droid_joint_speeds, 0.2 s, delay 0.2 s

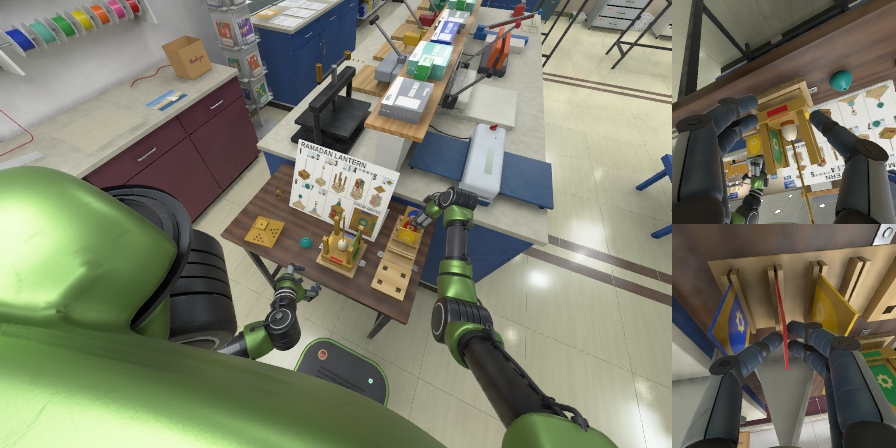R joints -11 31 70 11 -63 -165, 686 -34 99, -11 34 -94, -99 -4 10, 4, tips 0 -10 146, 12 12 147, -12 10 147. L joints -41 -53 137 -67 -74 -52, 300 229 114, 64 -6 -77, 42 86 28, 55, tips 0 37 145, 12 -36 147, -12 -36 146. Torso joints 651. Base. Camera 96 31 844, 50 24 -83, 43 -90 0

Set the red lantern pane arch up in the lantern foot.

[0.00, 0.02, 0.15, -0.02, -0.17, 0.04, 1.00, 0.000, 0.042, -0.027, 0.000, -0.023, -0.017, 0.000, -0.024, -0.021, 0.00, 0.00, 0.00, 0.00, 0.00, 0.00, 0.56, 0.000, 0.000, 0.000, 0.000, 0.000, 0.000, 0.000, 0.000, 0.000, 0.000, 0.000, 0.000, 0.00]
